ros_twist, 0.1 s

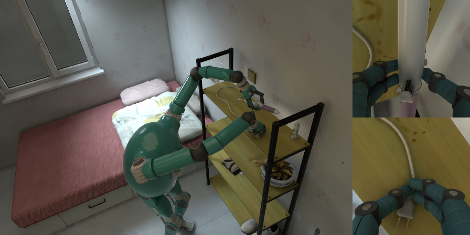R 572 216 1169, 20 54 -82, 94 14 32, 0, tips 0 -7 145, 12 5 145, -12 8 147. L 551 371 1241, 59 4 -81, 50 77 40, 27, tips 0 22 145, 12 -22 146, -12 -22 146. Camera 655 -923 2219, -36 69 -63, 92 36 -13

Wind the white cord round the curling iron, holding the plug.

right_twist: {linear: {x: 0.000, y: 0.000, z: 0.000}, angular: {x: 0.00, y: 0.00, z: 0.00}}
right_gripper: {position: 0.000}
right_thumb: {thumb_x: 0.000, thumb_y: 0.028, thumb_z: -0.014}
right_index: {index_x: 0.000, index_y: -0.025, index_z: -0.012}
right_middle: {middle_x: 0.000, middle_y: -0.025, middle_z: -0.019}
left_twist: {linear: {x: 0.000, y: 0.000, z: 0.000}, angular: {x: 0.00, y: 0.00, z: 0.00}}
left_gripper: {position: 0.012}
left_thumb: {thumb_x: 0.000, thumb_y: 0.000, thumb_z: 0.000}
left_index: {index_x: 0.000, index_y: 0.000, index_z: 0.000}
left_middle: {middle_x: 0.000, middle_y: 0.000, middle_z: 0.000}
